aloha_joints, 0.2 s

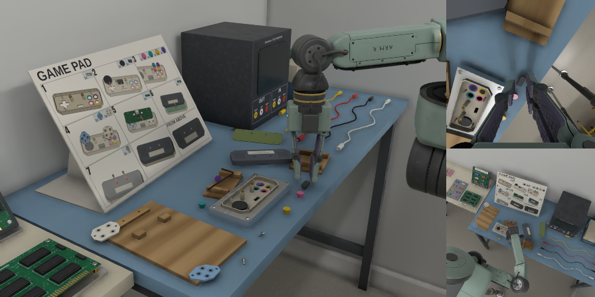R joints 95 108 -80 134 -65 85 99, 515 -123 42, -6 6 -100, -86 -51 2, 20. Torso joints 571. Base. Camera 152 703 487, 52 -75 -41, -82 -57 0
[1.656, 1.893, -1.388, 2.338, -1.133, 1.486, 1.728, 0.16, 0.571, 0.000, 0.000, 0.000]

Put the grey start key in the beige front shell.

[1.689, 1.885, -1.364, 2.389, -1.184, 1.459, 2.056, 0.16, 0.570, 0.000, 0.000, 0.000]
